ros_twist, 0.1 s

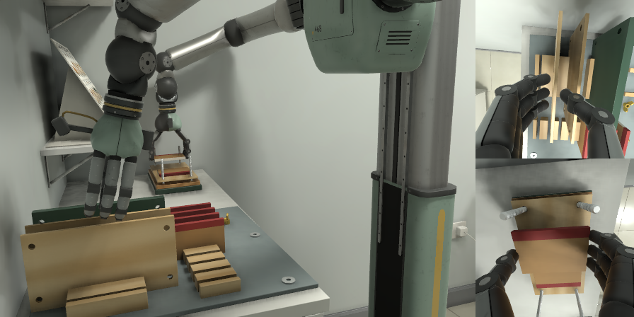R 460 -533 955, 1 1 -100, -100 -1 -1, 100, tips 0 -63 145, 23 55 146, 0 54 146, -23 54 146. L 663 234 1031, 25 0 -97, 1 -100 0, 14, tips 0 17 145, 23 -15 147, 0 -15 147, -23 -15 147. Base. Camera 640 908 1236, -28 -94 -21, -96 29 -3

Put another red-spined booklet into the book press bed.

right_twist: {linear: {x: -0.004, y: 0.007, z: -0.028}, angular: {x: 0.00, y: 0.00, z: 0.00}}
right_gripper: {position: 0.085}
right_thumb: {thumb_x: 0.000, thumb_y: -0.010, thumb_z: 0.000}
right_index: {index_x: 0.000, index_y: 0.000, index_z: 0.000}
right_middle: {middle_x: 0.000, middle_y: 0.014, middle_z: 0.007}
right_ring: {ring_x: 0.000, ring_y: 0.000, ring_z: 0.000}
left_twist: {linear: {x: 0.012, y: -0.006, z: -0.040}, angular: {x: 0.00, y: 0.00, z: 0.00}}
left_gripper: {position: 0.014}
left_thumb: {thumb_x: 0.000, thumb_y: 0.000, thumb_z: 0.000}
left_index: {index_x: 0.000, index_y: 0.000, index_z: 0.000}
left_middle: {middle_x: 0.000, middle_y: 0.000, middle_z: 0.000}
left_ring: {ring_x: 0.000, ring_y: 0.000, ring_z: 0.000}
cmd_vel: {linear: {x: 0.000, y: 0.000}, angular: {z: 0.00}}
